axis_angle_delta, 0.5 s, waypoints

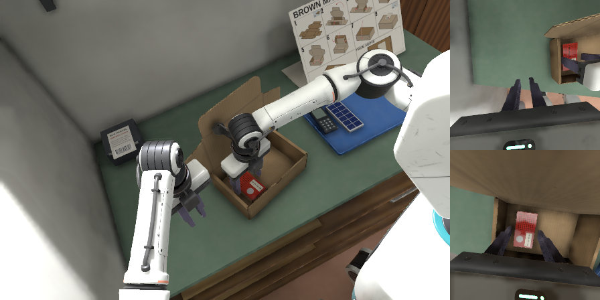R 506 66 44, 11 0 -99, -2 -100 0, 70. L 481 254 147, 0 0 -100, -3 -100 0, 23. Base. Camera 146 326 833, 50 -30 -81, -67 -72 -15

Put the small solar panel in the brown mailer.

right position: -0.5 -4.1 9.0; rotation: -0.01 -0.05 -1.00 0.7; gripper: 6.6
left position: -0.1 0.0 0.1; rotation: -0.08 -0.94 -0.34 0.1
